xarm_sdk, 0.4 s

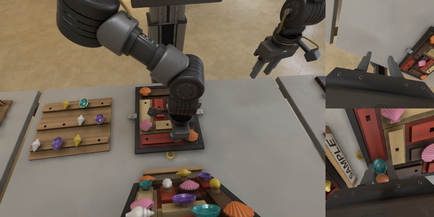R 552 -72 836, 0 0 -100, -100 8 0, 34. L 430 240 981, 0 0 -100, 17 -99 0, 47. Camera 790 -165 1393, -54 9 -84, 15 99 1
right.set_servo_cartesian([551.5, -71.8, 836.0, 180.0, 0.0, -94.3])
right.set_gripper_position(259)
left.set_servo_cartesian([429.7, 240.0, 980.6, 179.9, 0.0, 9.9])
left.set_gripper_position(366)

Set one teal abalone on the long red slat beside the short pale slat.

right.set_servo_cartesian([551.6, -71.7, 831.5, 180.0, 0.0, -94.3])
right.set_gripper_position(235)
left.set_servo_cartesian([429.7, 240.2, 980.5, 179.9, 0.0, 9.9])
